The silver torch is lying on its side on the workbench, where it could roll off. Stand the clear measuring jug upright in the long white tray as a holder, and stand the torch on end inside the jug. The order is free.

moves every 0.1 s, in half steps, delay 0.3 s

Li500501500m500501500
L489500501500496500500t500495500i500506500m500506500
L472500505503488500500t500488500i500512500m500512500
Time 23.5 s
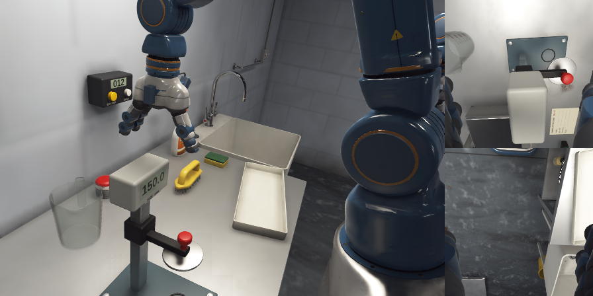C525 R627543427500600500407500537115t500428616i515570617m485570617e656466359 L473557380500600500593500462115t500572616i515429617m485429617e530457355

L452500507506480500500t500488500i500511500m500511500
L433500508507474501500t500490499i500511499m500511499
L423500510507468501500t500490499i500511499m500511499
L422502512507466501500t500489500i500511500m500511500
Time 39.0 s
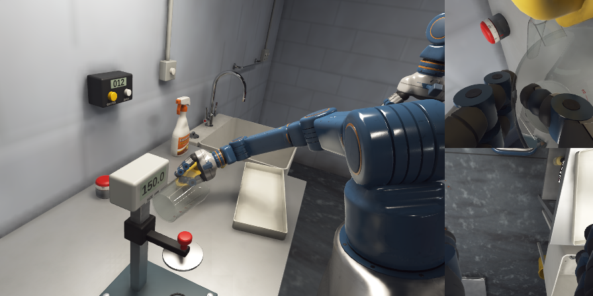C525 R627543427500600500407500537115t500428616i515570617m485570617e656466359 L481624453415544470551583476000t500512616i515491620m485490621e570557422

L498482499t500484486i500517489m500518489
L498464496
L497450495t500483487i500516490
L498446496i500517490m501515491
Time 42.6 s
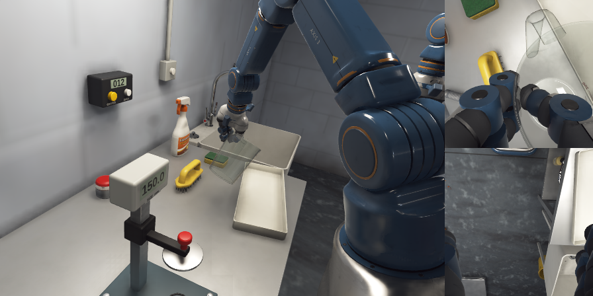C525 R627543427500600500407500537115t500428616i515570617m485570617e656466359 L516590469499594535577523440000t500511615i515494619m484494619e531480400

L566524530509520468500
L565524529509522468500
L565526529509522468500
L563528528507520470500
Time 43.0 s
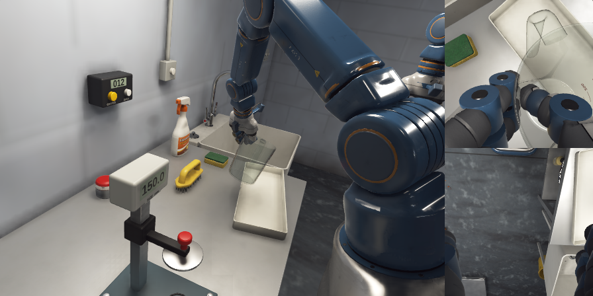C525 R627543427500600500407500537115t500428616i515570617m485570617e656466359 L531593476526588540570511429000t500511615i515494619m485493619e519489399

L559532524508518472500
L540540515506512481500
L519542506503506490500
L507526501501502496500
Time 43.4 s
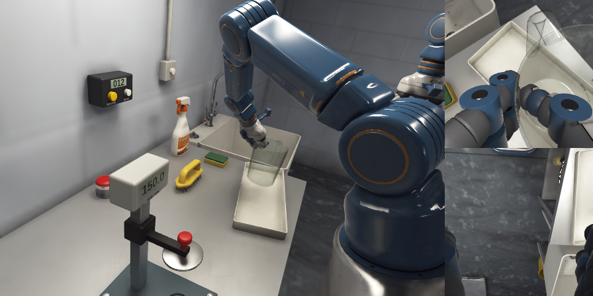C525 R627543427500600500407500537115t500428616i515570617m485570617e656466359 L545598482551577539558502419000t500511615i516494619m485493619e511505402

R500498497
hold
hold
L497518500497500500500
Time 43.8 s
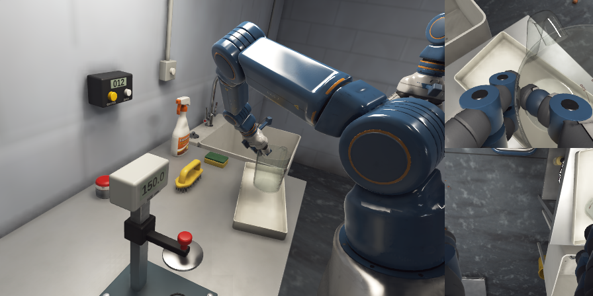C525 R627543428500600500407500537115t500428616i515570617m485570617e656466359 L549606484558572538555500416000t500511615i516494619m485493619e509517404

L495538503494500500500
L495542506494500500500
L498536506
L499520502497500500500
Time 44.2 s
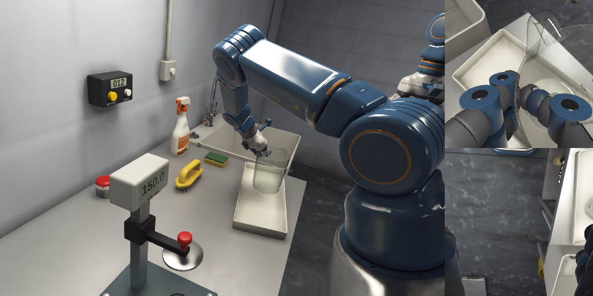C525 R627543427500600500407500537115t500428616i515570617m485570617e656466359 L548609484558573537555499416000t500511615i516494619m485493619e509518405

hold
hold
hold
L500500500
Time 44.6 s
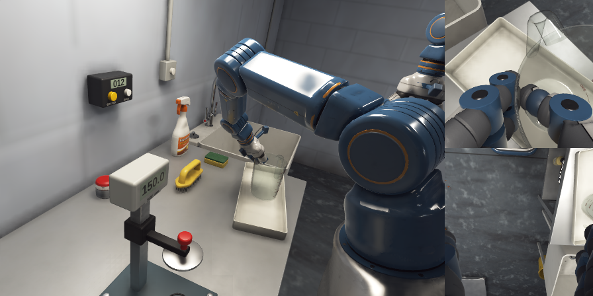C525 R627543427500600500407500537115t500428616i515570617m485570617e656466359 L548615485558574535555497416000t500511615i516494619m485493619e511524408

L500504500
L500508500
L500510500500498500500
L501510498
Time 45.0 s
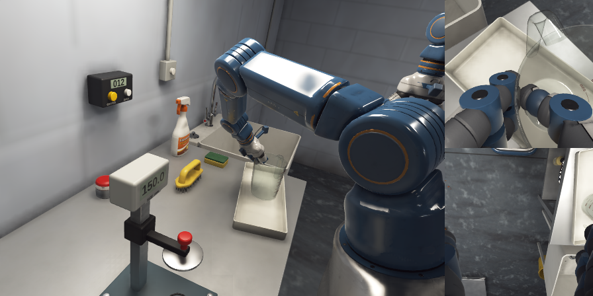C525 R627543427500600500407500537115t500428616i515570617m485570617e656466359 L548615485557574535555497416000t500511615i516494619m485493619e511524408

L501510498
L500508500
L498508499
L500498500
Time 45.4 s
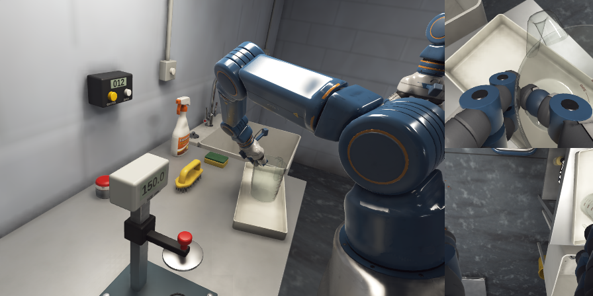C525 R627543427500600500407500537115t500428616i515570617m485570617e656466359 L548618485557574536556497417000t500511615i516494619m485493619e511526408

L500498497
hold
hold
hold
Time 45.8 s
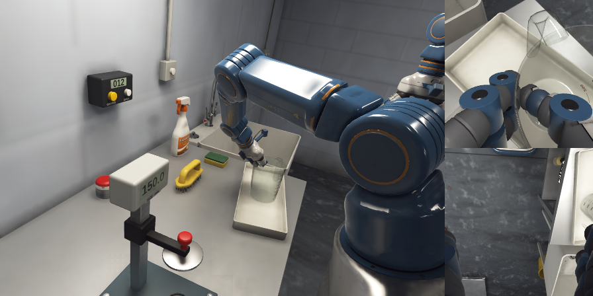C525 R627543427500600500407500537115t500428616i515570617m485570617e656466359 L548618486557574536556498417000t500511615i516494619m485493619e511527408

hold
Lt500483487i498515490
Lt500492495i499508496m501506497
Lt500501500i500499500m500499500
Li500499499
Lt500501499i500500496m500498500
Lt500501499i500497497m500496497
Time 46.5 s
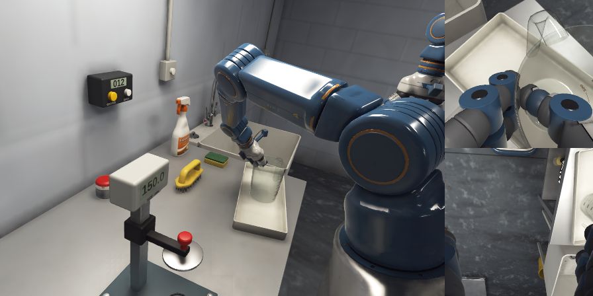C525 R627543427500600500407500537115t500428616i515570617m485570617e656466359 L548618486557574536556497417000t500511615i516494619m485493619e511527408

Lt500502500i500494497m500494498
Lt500509500i499486499m500486497
Lt500512500i499484500m500482498
Lt500508500i499489501m500488500
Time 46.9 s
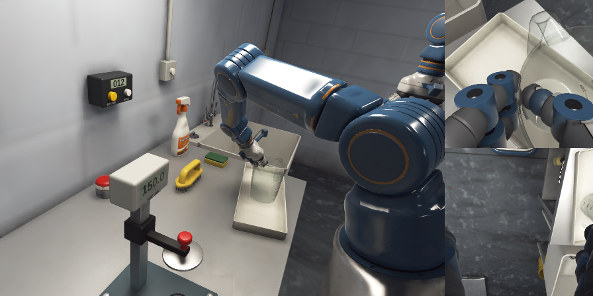C525 R627543427500600500407500537115t500428616i515570617m485570617e656466359 L548618486557574536556497417000t500514615i516493618m485492620e511527408

Lm500494501
Lm500499501
Lt500500501i500499501
hold
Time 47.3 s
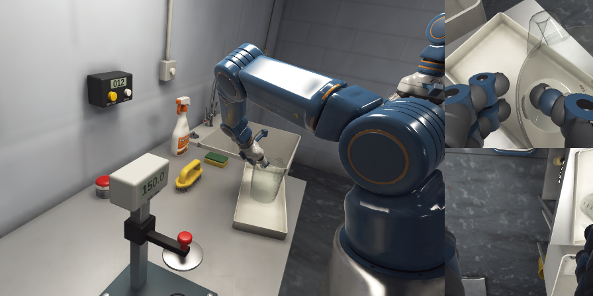C525 R627543427500600500407500537115t500428616i515570617m485570617e656466359 L548618485557574536556497417021t500523615i515481616m485479616e511527408

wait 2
L500496500i500499500
L500476500t500506500i500494500m500494500
L498450499t500502500i500497500m500498500
L490428502500494500500t500507499i500493500m500493500
L478424507499488502500t500511499i500489500m500489500
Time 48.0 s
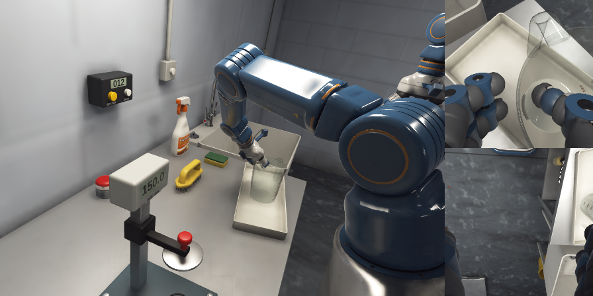C525 R627543427500600500407500537115t500428616i515570617m485570617e656466359 L548618486557574536556497417024t500524616i515478617m485478617e511527408

L459450515499478502500t500515500i500484500m500484500
L442482522497468503500t500512500i500487500
L431498525497464503500
L433500527497464503500
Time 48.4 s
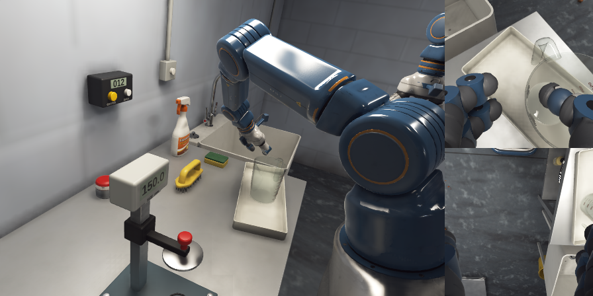C525 R627543427500600500407500537115t500428616i515570617m485570617e656466359 L544603487554574539561497421041t500533616i515469617m485470617e511515406

L434500525496464502500
L437498525497464503500
L435498524496464505500
L434498525496464505500
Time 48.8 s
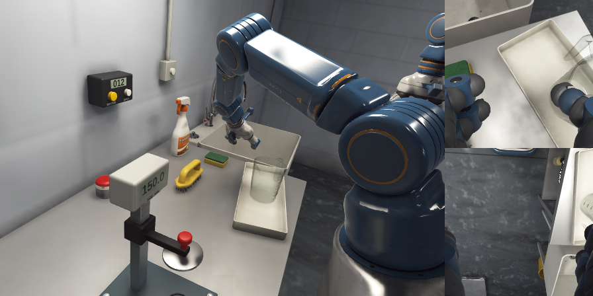C525 R627543427500600500407500537115t500428616i515570617m485570617e656466359 L530602492540577550580497441060t500542616i515459617m485459617e510512405

L434498528497462503500
L434500525497462503500
L435500524496464505500
L435500524496464505500
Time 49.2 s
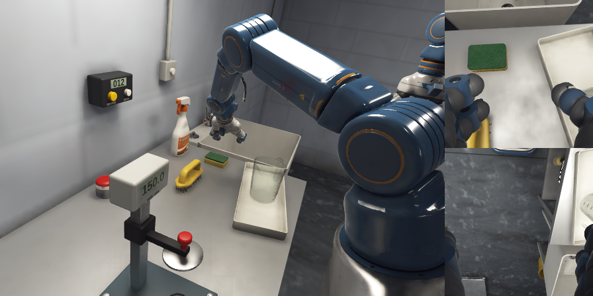C525 R627543427500600500407500537115t500428616i515570617m485570617e656466359 L515602498523579557594498465061t500542616i515459617m485459617e513512406

L435500526496464505500
L434500525497464503500
L436502519497464503500
L437506512496464505500
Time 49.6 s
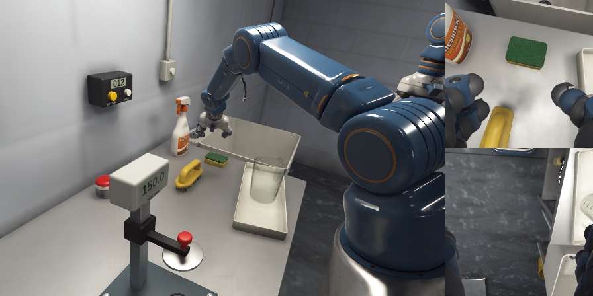C525 R627543427500600500407500537115t500428616i515570617m485570617e656466359 L500602504504581559600500493061t500542616i515459617m485459617e519514411

L438510502496462505500
L440516491497462503500
L442524479497464503500
L442532466496464505500
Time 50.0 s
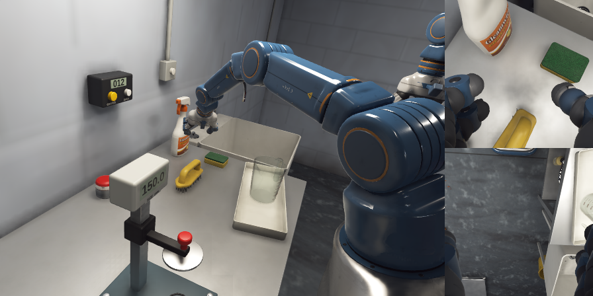C525 R627543427500600500407500537115t500428616i515570617m485570617e656466359 L486603508487582555598502521061t500542616i515459617m485459617e525522416

L444540452496464505500
L446544441497464503500
L450550429497466503500
L457554421497468503500
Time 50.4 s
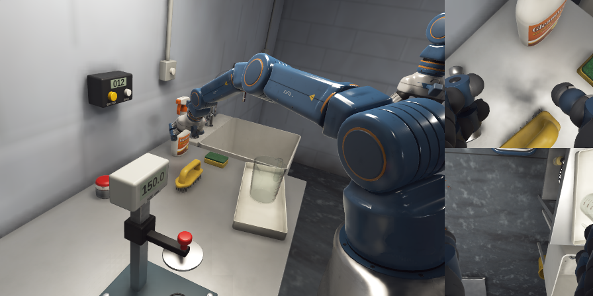C525 R627543427500600500407500537115t500428616i515570617m485570617e656466359 L473609502470583547588506547061t500542616i515459617m485459617e528530418

L461552422497472503500
L466548426497474503500
L472538440497480503500
L481526458497486503500
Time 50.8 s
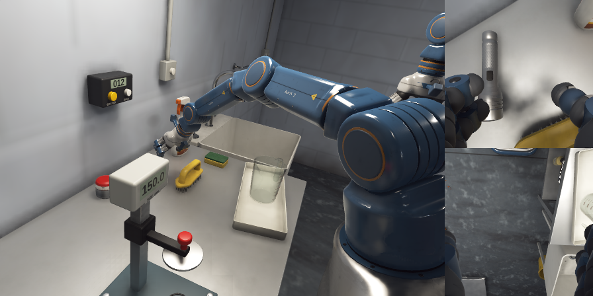C525 R627543427500600500407500537115t500428616i515570617m485570617e656466359 L463621486458583536573508567061t500542616i515459617m485459617e529532419

L491514477
hold
hold
hold
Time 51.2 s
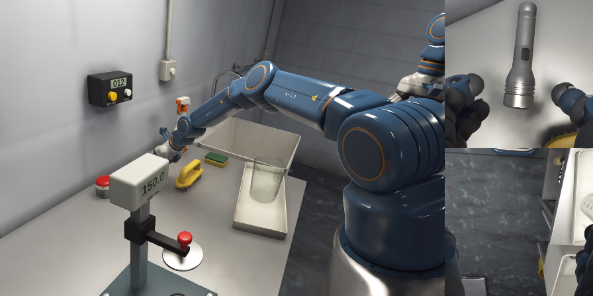C525 R627543427500600500407500537115t500428616i515570617m485570617e656466359 L457628474452583528563511577061t500542616i515459617m485459617e529535419

L490518505498498499500
L482536509
L484546507498498499500
L490546505
L499542502
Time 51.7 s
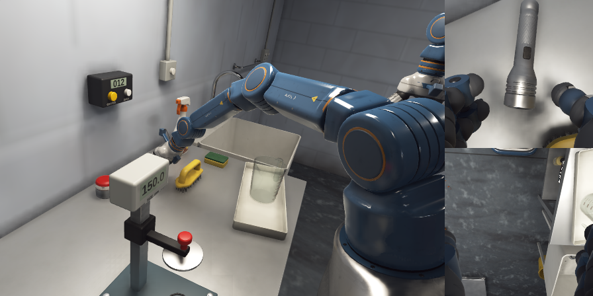C525 R627543427500600500407500537115t500428616i515570617m485570617e656466359 L456630475452583528563511577061t500542616i515459617m485459617e529538419

L500534500
L500520500
hold
hold
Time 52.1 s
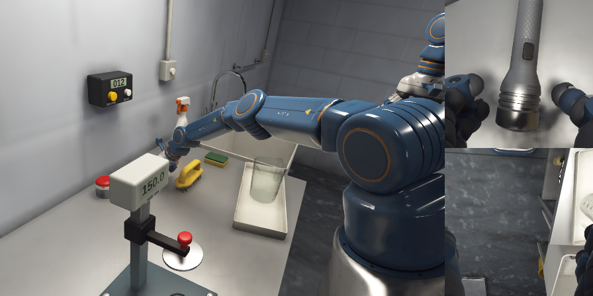C525 R627543427500600500407500537115t500428616i515570617m485570617e656466359 L454640476452584526562511578061t500542616i515459617m485459617e526553415

hold
Lt500497500i500503500m500503500
Lt500495500i500505500m500505500
Lt500495500
Lt500495500i500505500m500505500
Lt500495500i500505500m500505500
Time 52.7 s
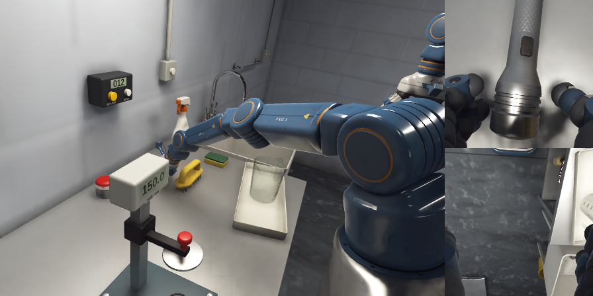C525 R627543427500600500407500537115t500428616i515570617m485570617e656466359 L454643476452584527562511578061t500542616i515459617m485459617e525557413

Lt500495500i500505500m500505500
Lt500495500i500505500m500505500
Lt500495500i500505500m500505500
Lt500495500i500505500m500505500
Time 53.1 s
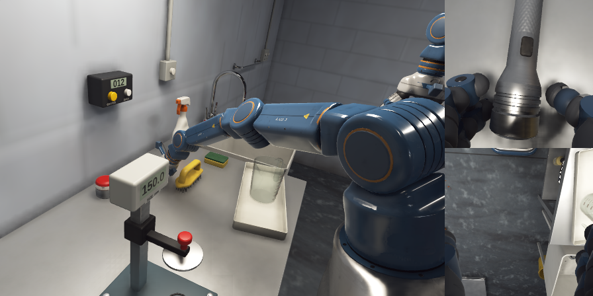C525 R627543427500600500407500537115t500428616i515570617m485570617e656466359 L454643476452584527562511578049t500536616i515464617m485464617e525557413

Lt500501500i500505500m500500499
Lt500501500i500505500
Li500505500
Lt500494498i500502499m500504499
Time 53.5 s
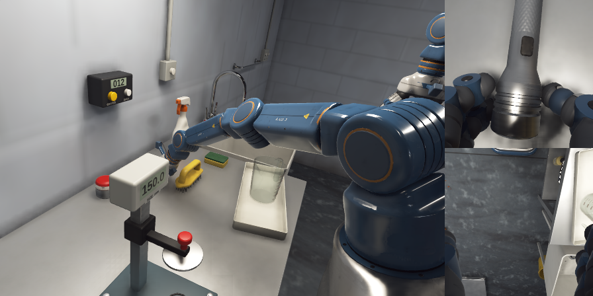C525 R627543427500600500407500537115t500428616i515570617m485570617e656466359 L454643476452584527562511578041t500532616i515470617m485468618e525557413

Lt500486495i500508497m500510498
Lt500480491i500513494m500515495
Lt500480490i500515492m500516494
Lt500481491i500516492
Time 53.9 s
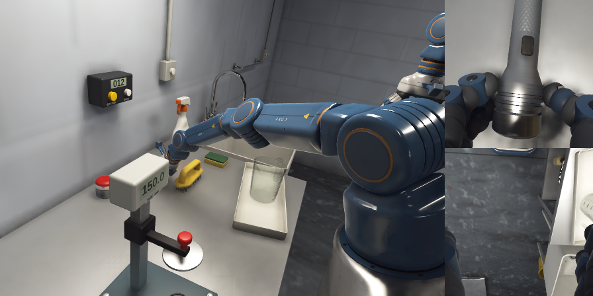C525 R627543427500600500407500537115t500428616i515570617m485570617e656466359 L454643476452584527562511578040t500533616i515473618m485468617e525557413

Lm501516494
hold
hold
L498474499498500496500t500485494i501513495m501513496
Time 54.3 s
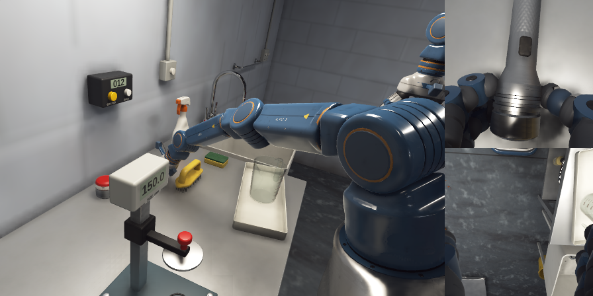C525 R627543427500600500407500537115t500428616i515570617m485570617e656466359 L454643476452584526562511578036t500529615i515473617m484470617e525557413

L498446499495500493500t500488496i501511496m501511497
L500418500492500491500t500490496i501509496m501509497
L501400498491500489500t500491497m501508498
L500390500490500487500i500508497m501507498
L501392498490500487500t500492498m501504499
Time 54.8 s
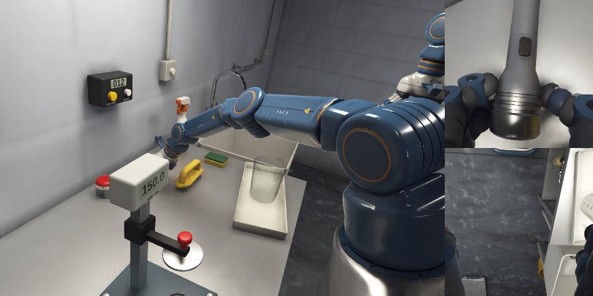C525 R627543428500600500407500537115t500428616i515570617m485570617e656466359 L454635476455586524563511577036t500530615i515473617m484470617e525550415

L508392499490500487500t500493498i498508497
L518394500489500485500m502502500
L537400500489500488500t500494498
L557410498491500489500
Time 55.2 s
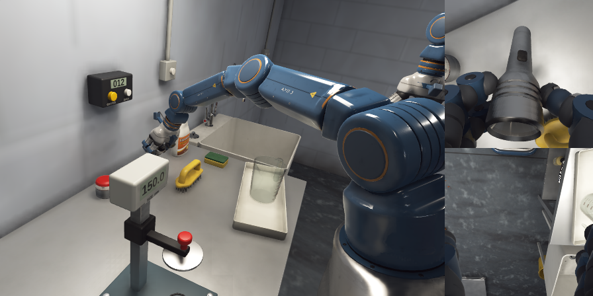C525 R627543427500600500407500537115t500428616i515570617m485570617e656466359 L454612476464592518564510576034t500529616i516472618m484473616e524532416

L574424497491498489500i498508497
L584434498492498491500m501502499
L589442497494500492500
L593448498494500492500
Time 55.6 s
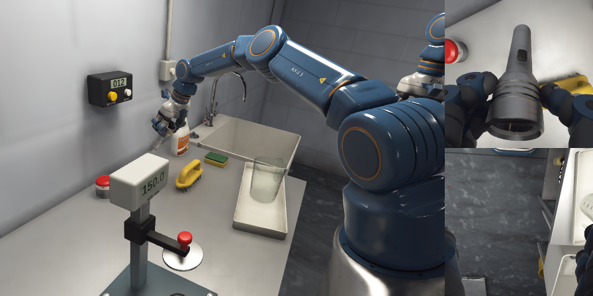C525 R627543427500600500407500537115t500428616i515570617m485570617e656466359 L464592476473596511565510576035t500529616i516472618m485473617e528516417

L596452498492500491500
L596456498492500491500
L599462498494500492500
L599466498494500492500
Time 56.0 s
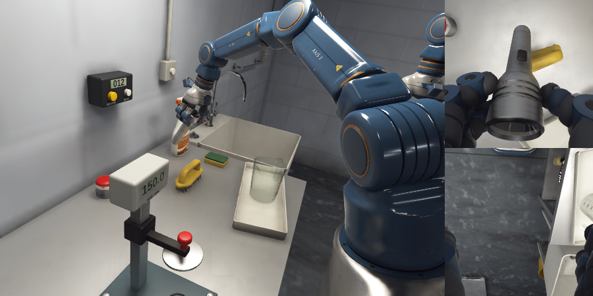C525 R627543427500600500407500537115t500428616i515570617m485570617e656466359 L484580476479598506565509575035t500529616i516472618m485473616e540501416

L603472499492500491500
L603478499492500491500
L603484499492500491500t500495498i497508497m502501499
L603486496494500492500
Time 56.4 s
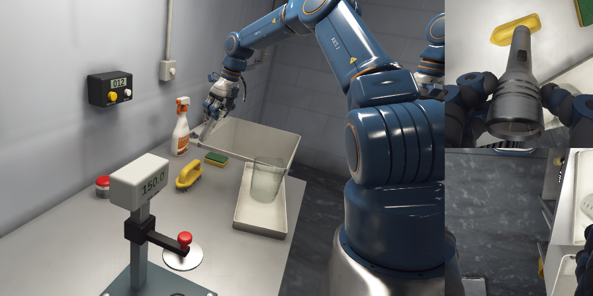C525 R627543427500600500407500537115t500428616i515570617m485570617e656466359 L506572476486599501566508575035t500529616i516472618m485473616e551491414

L605490497495500493500
L605492497497498495500
L602494497497500495500
L596498498
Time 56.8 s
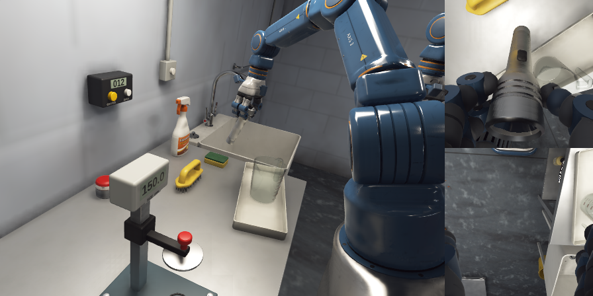C525 R627543428500600500407500537115t500428616i515570617m485570617e656466359 L530569475492600496567508574035t500530616i516472618m485472616e561486412

L575500498
L552500497
L527500499
L507498498
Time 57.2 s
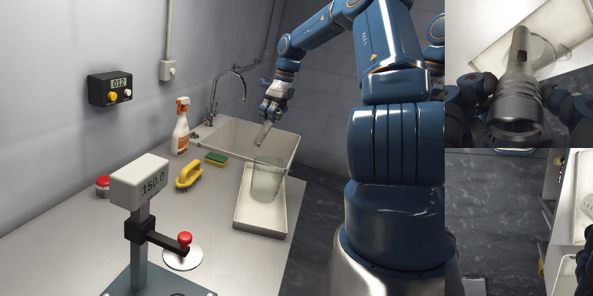C525 R627543427500600500407500537115t500428616i515570617m485570617e656466359 L552568475495600494567508574035t500530615i516472618m486472616e572484410

hold
L498498499
L500500500498500499500t500493498i497509496m501503500
L501506498494500495500i497510496
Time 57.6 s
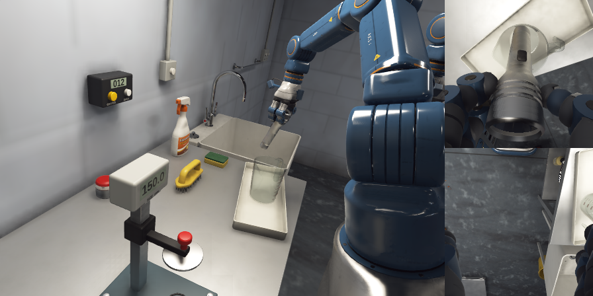C525 R627543427500600500407500537115t500428616i515570617m485570617e656466359 L557569475495600494567508574035t500530615i515472618m486472616e575484409

L501516498491500489500t500492497m500504499
L501524498487500484500
L501528498484500481500
L501528498484500481500
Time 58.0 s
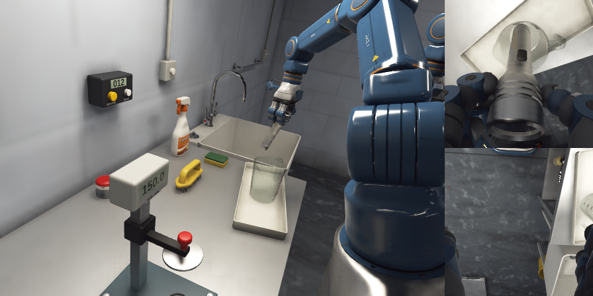C525 R627543427500600500407500537115t500428616i515570617m485570617e656466359 L557570475498600491567508574035t500530616i515472617m485473616e575485410

L503532497484500481500
L503548497487498484500
L501566498490500487500
L500574500
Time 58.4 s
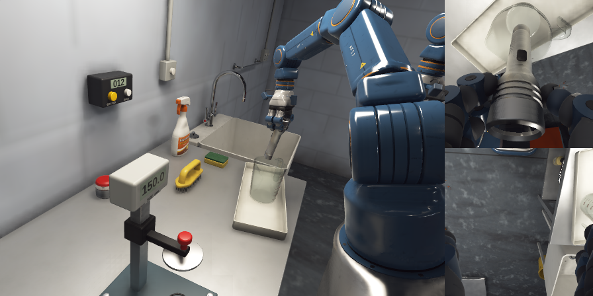C525 R627543427500600500407500537115t500428616i515570617m485570617e656466359 L557577475511597480568507573035t500529615i515472617m485473616e569493415

L500578500
L501578498
L500574497
L498560499
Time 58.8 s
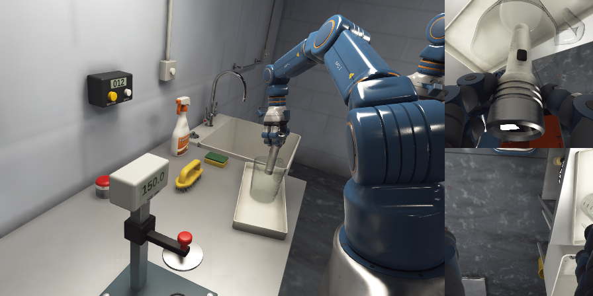C525 R627543428500600500407500537115t500428616i515570617m485570617e656466359 L557592475519595474569506572035t500529615i515472617m485473616e564505421

L498546499500498500500
L500522500
L498504499500500500500
hold
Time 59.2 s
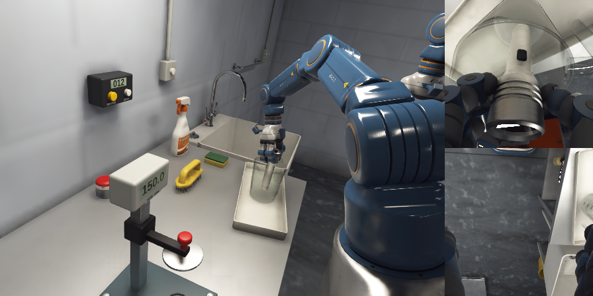C525 R627543427500600500407500537115t500428616i515570617m485570617e656466359 L558607475519595474568506573035t500529615i515472617m485473616e564516424

hold
L500498500
L500502500
L498508499500500497500
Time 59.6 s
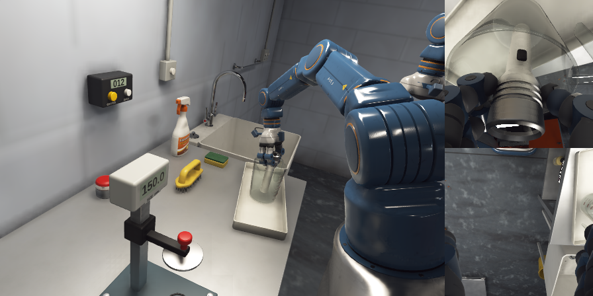C525 R627543427500600500407500537115t500428616i515570617m485570617e656466359 L557609475519594473568507573035t500529615i515472617m485473616e563518425

L498510499
L501508498
L501508498
L500510500
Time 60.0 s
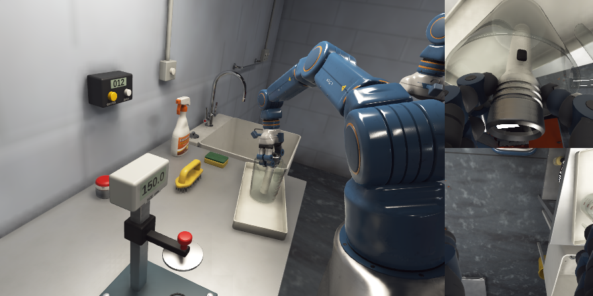C525 R627543427500600500407500537115t500428616i515570617m485570617e656466359 L557611475520594473568506573035t500529615i515472617m485473616e563519425

L500510500
L498510499
L500498500t500493498i497511495m501503499
hold
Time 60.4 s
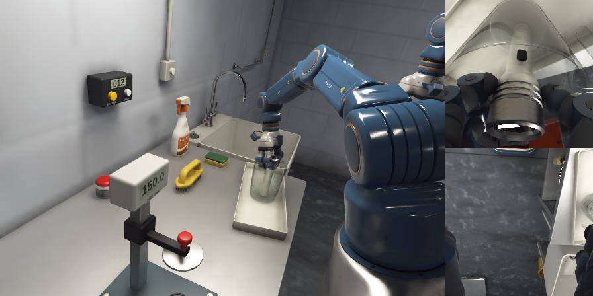C525 R627543427500600500407500537115t500428616i515570617m485570617e656466359 L557613475520594473568506573034t500529615i515472617m485473616e563521425

hold
L500498497
hold
hold
